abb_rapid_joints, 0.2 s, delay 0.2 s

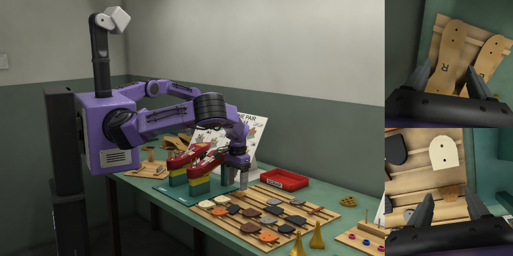R joints 116 46 49 107 -56 -77 59, 486 -219 63, 0 0 -100, -23 97 0, 61. L joints 107 25 -8 34 26 -85 110, 621 514 88, 0 0 -100, -93 -37 0, 68. Torso joints 663. Base. Camera -201 -1443 621, 37 90 -23, 92 -39 -3
T_ROB_R: MoveAbsJ [116.5,46.3,48.7,106.8,-55.8,-76.6,59.0], vmax, fine, tool0;
T_ROB_R: g_MoveTo 61.3;
T_ROB_L: MoveAbsJ [106.9,24.6,-8.2,34.1,25.6,-84.8,110.1], vmax, fine, tool0;
T_ROB_L: g_MoveTo 68.4;
Set_torso [663.3];
Set_base [0.0,0.0,0.0];

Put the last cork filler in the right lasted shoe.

T_ROB_R: MoveAbsJ [112.7,44.7,47.4,105.1,-59.7,-71.9,58.1], vmax, fine, tool0;
T_ROB_L: MoveAbsJ [106.9,24.6,-8.2,34.2,25.6,-84.7,110.1], vmax, fine, tool0;
